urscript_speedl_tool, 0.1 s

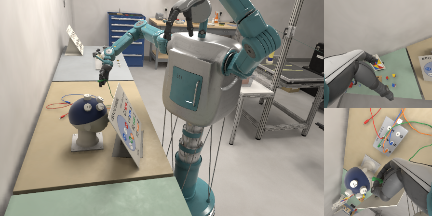R -310 530 1343, 2 3 -100, -7 100 3, 2, tips 19 34 106, 19 57 108, 6 45 63. L 71 146 853, 0 100 0, 73 0 68, 96, tips 15 12 123, 21 -106 124, 4 -106 125. Base. Camera 793, 4 45 89, 100 -8 0

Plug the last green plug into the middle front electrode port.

speedl(in_tool([-0.015, -0.081, 0.098, 0.22, -0.27, 0.58]), a=5) # right
rq_move(255) # right
set_thumb([0.000, 0.010, -0.001]) # right
set_index([0.000, 0.000, 0.000]) # right
set_middle([0.000, 0.000, 0.000]) # right
speedl(in_tool([0.000, 0.000, 0.000, 0.00, 0.00, 0.00]), a=5) # left
rq_move(0) # left
set_thumb([0.000, 0.000, 0.000]) # left
set_index([0.000, 0.000, 0.000]) # left
set_middle([0.000, 0.000, 0.000]) # left
set_base([0.000, 0.000, 0.00])
